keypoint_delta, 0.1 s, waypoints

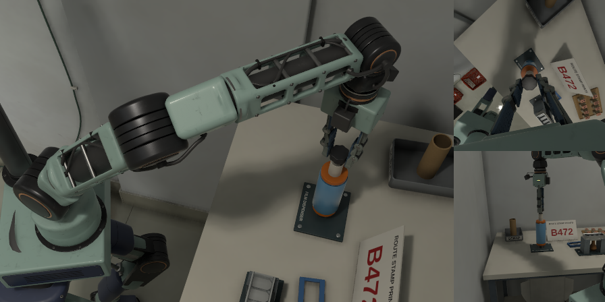R 212 872 594, 0 100 0, 82 0 -57, 36. Base. Camera 1116, 0 83 56, 100 1 0

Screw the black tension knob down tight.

R500500500533500482468499515 B501500500
